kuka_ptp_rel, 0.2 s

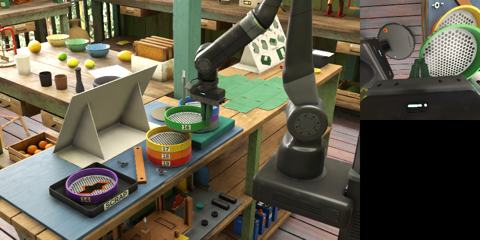R joints -21 17 115 0 48 115, 374 53 174, 0 0 -100, 100 -7 0, 4. Torso joints 528. Camera -261 1218 796, 49 -77 -42, -84 -54 0

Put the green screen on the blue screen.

PTP_REL {A1 5.67, A2 -5.39, A3 2.81, A4 -0.01, A5 2.58, A6 -5.67}
GRIP(0.3)
